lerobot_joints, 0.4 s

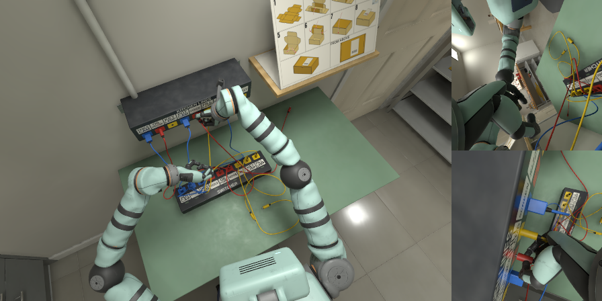R joints 133 37 -71 33 -104 104 -61, 730 -52 1148, 54 77 -34, -11 -34 -94, 0, tips 11 31 89, 15 48 92, 5 38 53. L joints 112 56 -53 86 -63 68 56, 571 -11 1120, 56 -66 -50, 76 65 0, 13, tips 14 -21 90, 14 -57 91, 5 -37 62. Torso joints 106. Base. Camera 250 38 1806, 43 -17 -88, -43 -90 -3
{"right_j1.pos": 132.7, "right_j2.pos": 36.9, "right_j3.pos": -71.0, "right_j4.pos": 32.6, "right_j5.pos": -104.3, "right_j6.pos": 103.6, "right_j7.pos": -60.9, "right_grip.pos": 0, "right_thumb_x.pos": 11.0, "right_thumb_y.pos": 30.6, "right_thumb_z.pos": 89.4, "right_index_x.pos": 15.2, "right_index_y.pos": 48.4, "right_index_z.pos": 91.9, "right_middle_x.pos": 5.3, "right_middle_y.pos": 37.8, "right_middle_z.pos": 52.7, "left_j1.pos": 111.6, "left_j2.pos": 56.4, "left_j3.pos": -52.8, "left_j4.pos": 85.8, "left_j5.pos": -63.3, "left_j6.pos": 68.4, "left_j7.pos": 56.4, "left_grip.pos": 16, "left_thumb_x.pos": 14.0, "left_thumb_y.pos": -21.4, "left_thumb_z.pos": 90.4, "left_index_x.pos": 14.2, "left_index_y.pos": -57.4, "left_index_z.pos": 91.5, "left_middle_x.pos": 5.5, "left_middle_y.pos": -37.0, "left_middle_z.pos": 62.2, "t1.pos": 105.9, "forward.pos": 0.0, "left.pos": 0.0, "turn_left.pos": 0.0}

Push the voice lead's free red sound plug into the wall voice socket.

{"right_j1.pos": 135.5, "right_j2.pos": 29.0, "right_j3.pos": -73.4, "right_j4.pos": 15.3, "right_j5.pos": -103.9, "right_j6.pos": 106.7, "right_j7.pos": -70.9, "right_grip.pos": 0, "right_thumb_x.pos": 18.3, "right_thumb_y.pos": 54.3, "right_thumb_z.pos": 72.5, "right_index_x.pos": 21.3, "right_index_y.pos": 24.3, "right_index_z.pos": 71.8, "right_middle_x.pos": 5.3, "right_middle_y.pos": 37.8, "right_middle_z.pos": 52.2, "left_j1.pos": 112.0, "left_j2.pos": 56.2, "left_j3.pos": -52.8, "left_j4.pos": 84.9, "left_j5.pos": -63.3, "left_j6.pos": 69.0, "left_j7.pos": 55.9, "left_grip.pos": 16, "left_thumb_x.pos": 14.1, "left_thumb_y.pos": -21.4, "left_thumb_z.pos": 90.4, "left_index_x.pos": 14.1, "left_index_y.pos": -57.0, "left_index_z.pos": 91.5, "left_middle_x.pos": 5.5, "left_middle_y.pos": -37.0, "left_middle_z.pos": 62.3, "t1.pos": 103.7, "forward.pos": 0.1, "left.pos": -0.1, "turn_left.pos": 0.0}
